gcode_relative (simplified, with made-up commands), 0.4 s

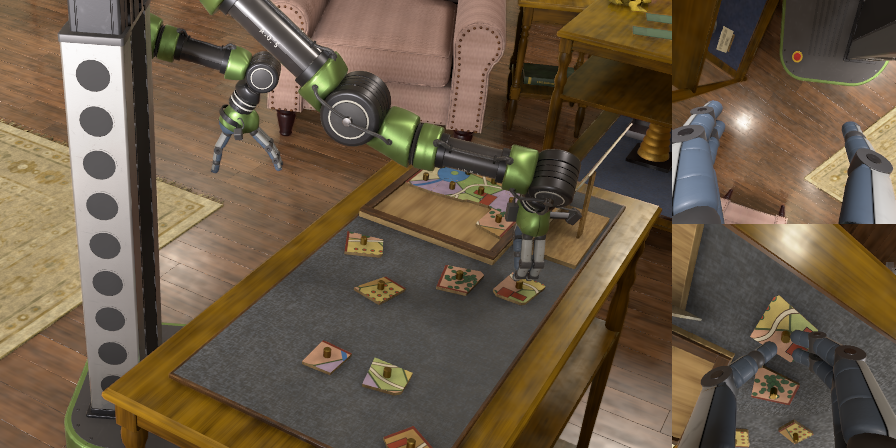R 682 -300 849, 0 0 -100, 13 -99 0, 15, tips 0 -16 145, 12 16 146, -12 16 146. L 128 220 739, 16 0 -99, -99 0 -16, 126, tips 0 75 145, 12 -74 147, -12 -74 147. Base. Camera 345 -1796 1826, 0 85 -52, 100 4 6

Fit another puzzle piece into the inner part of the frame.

T1 G91 G1 X-0.3 Y-0.2 Z-14.9 A0.4 B-0.3 C0.0 S10.4
T1 M100 (thumb) 0.0 3.1 0.0
T1 M100 (index) 0.0 -3.7 -0.1
T1 M100 (middle) 0.0 -3.7 -0.1
